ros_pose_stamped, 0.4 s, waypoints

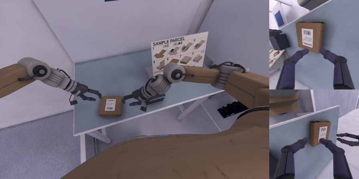R 337 -64 103, 19 59 -79, 24 75 62, 30, tips 0 -24 146, 0 23 147. L 427 103 99, -11 -49 -87, 19 84 -50, 30, tips 0 24 146, 0 -23 147. Base. Head -18 57. Camera 83 -22 644, 51 -17 -84, -31 -95 0
right_pose: {position: {x: 0.3368, y: -0.0645, z: 0.1028}, orientation: {x: 0.144, y: 0.934, z: 0.322, w: 0.050}}
right_gripper: {position: 0.0300}
right_thumb: {thumb_x: 0.0000, thumb_y: -0.0238, thumb_z: 0.1462}
right_index: {index_x: 0.0000, index_y: 0.0227, index_z: 0.1468}
left_pose: {position: {x: 0.4273, y: 0.1032, z: 0.0992}, orientation: {x: -0.107, y: -0.960, z: 0.258, w: 0.029}}
left_gripper: {position: 0.0300}
left_thumb: {thumb_x: 0.0000, thumb_y: 0.0237, thumb_z: 0.1464}
left_index: {index_x: 0.0000, index_y: -0.0229, index_z: 0.1467}
base: {forward: 0.0000, left: 0.0000, turn_left: 0.000}
head: {pan: -0.313, tilt: 0.996}

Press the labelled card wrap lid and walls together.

right_pose: {position: {x: 0.3544, y: -0.0462, z: 0.0815}, orientation: {x: 0.144, y: 0.934, z: 0.322, w: 0.050}}
right_gripper: {position: 0.0301}
right_thumb: {thumb_x: 0.0000, thumb_y: -0.0239, thumb_z: 0.1462}
right_index: {index_x: 0.0000, index_y: 0.0225, index_z: 0.1468}
left_pose: {position: {x: 0.4199, y: 0.1023, z: 0.0775}, orientation: {x: -0.107, y: -0.960, z: 0.257, w: 0.029}}
left_gripper: {position: 0.0303}
left_thumb: {thumb_x: 0.0000, thumb_y: 0.0237, thumb_z: 0.1463}
left_index: {index_x: 0.0000, index_y: -0.0233, index_z: 0.1470}
head: {pan: -0.310, tilt: 0.995}
